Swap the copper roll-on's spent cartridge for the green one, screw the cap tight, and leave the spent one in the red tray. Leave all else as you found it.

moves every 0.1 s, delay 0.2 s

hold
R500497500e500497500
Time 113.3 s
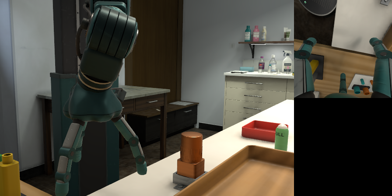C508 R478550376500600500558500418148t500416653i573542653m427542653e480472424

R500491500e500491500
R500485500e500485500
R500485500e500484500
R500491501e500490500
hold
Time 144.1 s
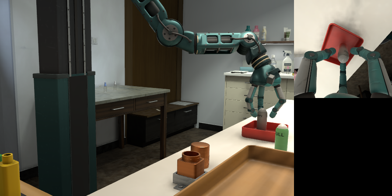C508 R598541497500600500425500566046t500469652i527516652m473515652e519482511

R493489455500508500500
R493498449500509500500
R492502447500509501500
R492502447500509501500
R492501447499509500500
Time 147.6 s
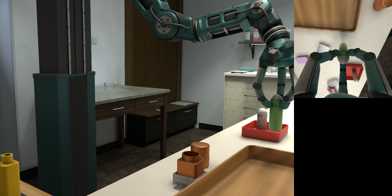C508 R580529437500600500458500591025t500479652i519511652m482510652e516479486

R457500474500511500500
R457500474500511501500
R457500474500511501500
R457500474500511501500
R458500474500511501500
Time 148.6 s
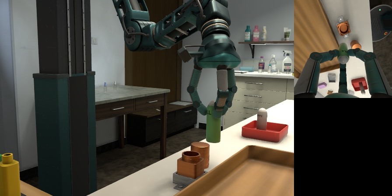C508 R534529408500600500497500600025t500479652i519511652m482510652e495486477

R482506489500505500500
R495502496
hold
hold
Rm519490490
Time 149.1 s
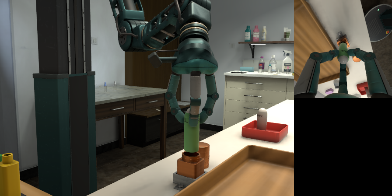C508 R525532402500600500506500600025t500479652i519511652m482510652e492486475

Rm519490490
R499501500500497500500m519490490
R500503501500493500500m519490490
R500505501500490500500m519491490
R500505501500488500500m519491490
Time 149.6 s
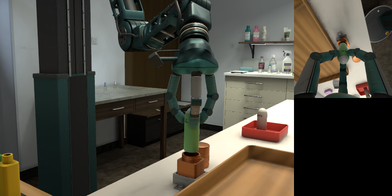C508 R525532403500600500501500600025t500479652i519511652m482510652e491487476

R500505501500488500500m520491490
R500505500500489500500m520491490
R500504500500491500500m520491490
R500502500m520491489
Rm520491489
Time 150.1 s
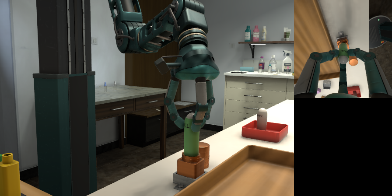C508 R525535403500600500480500598025t500479652i519511652m482510652e489488477

Ri481490490m520491489
Ri481490490m520491490
R500505500i481490490m520491490
R500515500i481490490m520491490
R500522501i481490490m520491489
R500523500i481490490m520491489
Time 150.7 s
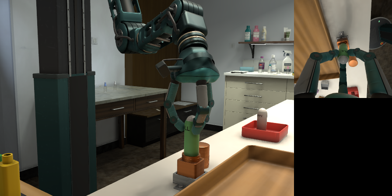C508 R525538403500600500480500598025t500479652i519511652m482510652e489488477

R500520500i481490490m520491489
R500515500i481490490m520491489
R500509501t500507497i490495495m510495495
R500504501t500501500i499500500m501500500
R500501500500501500500t500499500i501500500m499500500
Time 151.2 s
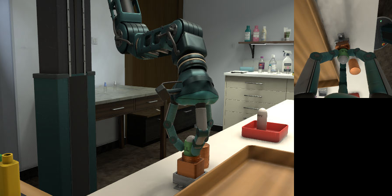C508 R525548403500600500480500598026t500479652i519511652m482510652e489488477

R500501500500501500500t500498500i501501500m499501500
R500501500t500498500i502501500m499501500
Rt500498500i502501500m498501500
Rt500492500i507504500m492505500
Rt500488500i510506500m489506500
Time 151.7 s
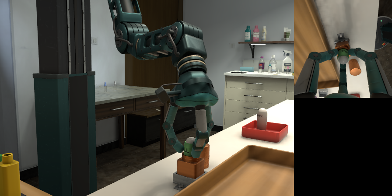C508 R525548403500600500480500598032t500476653i522513652m480512653e489488477

Ri508505500
hold
Rt500498500
R500495500
R500479500
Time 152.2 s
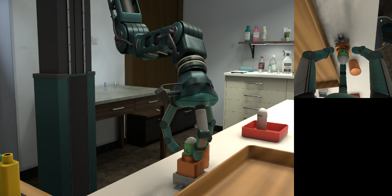C508 R525548403500600500480500598055t500464653i531518652m469518653e489488477

R501466503
R506468516503499501500
R512479531507499502500
R517491542510499502500
R518504544512498502500
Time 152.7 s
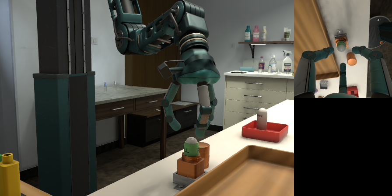C508 R527535410499600504480496598055t500464653i531518652m469518653e490489479

R515522536512498502500
R510532525511499502500
R505523512
hold
R500500500500500500500
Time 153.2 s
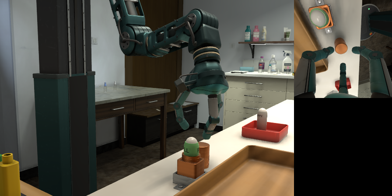C508 R534544426495597522478478595055t500464653i531518652m469518653e492489483

hold
R500503500t500501500i499499500m502499500
R500517500m501500500
R500531500
R500537501
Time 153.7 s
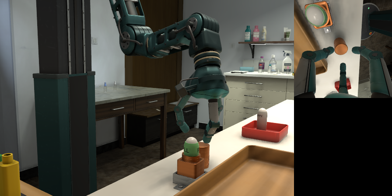C508 R534547427495597522478478595054t500464653i531518652m470517653e492489483

R500533501t500504500i498499500m503498500
R500519500t500505500i496498500m505497500
Rt500505500
Rt500505500i496498500m505497500
Rt500505500i496498500m505497500
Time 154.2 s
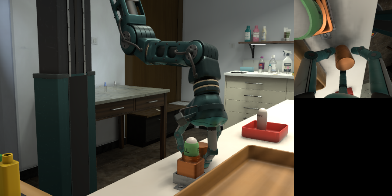C508 R534560427495597522478477595045t500469653i528516652m474515653e493489482

Rt500502499i498499499m502499499
Rt500508497i490494496m511494495
Rt500515494i482490492m519489491
Rt500518493i478487490m522487489
R500495500
